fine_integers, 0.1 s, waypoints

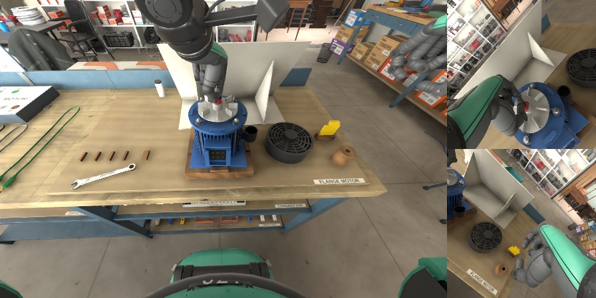R 378 -329 276, 1 0 -100, 99 17 1, 12, tips 17 28 106, 17 66 108, 6 43 74, -10 40 66, -21 39 60. L 448 2 213, 1 -1 -100, -97 26 -1, 0, tips 17 -41 104, 20 -51 106, 7 -44 67, -10 -40 59, -21 -40 54. Base. Head -2 43. Camera 142 -3 409, 63 -2 -78, -3 -100 1
37812,-32932,27636,20172,23995,109,1163,1697,2793,10613,1736,6589,10766,624,4323,7392,-968,4003,6587,-2130,3895,5971,44785,164,21267,-19130,24899,-231,0,1733,-4124,10437,1955,-5103,10563,670,-4364,6656,-981,-4027,5930,-2123,-4015,5360,0,0,0,-336,7488

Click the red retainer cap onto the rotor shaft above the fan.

38122,-32899,27556,20238,23950,64,1218,1690,2776,10614,1777,6600,10779,618,4336,7361,-974,4010,6539,-2108,3897,5984,44765,281,20189,-19274,24866,77,0,2326,-6822,8187,2652,-2542,8299,670,-4364,6357,-988,-4145,5716,-2122,-4114,5161,80,74,1,-334,7488
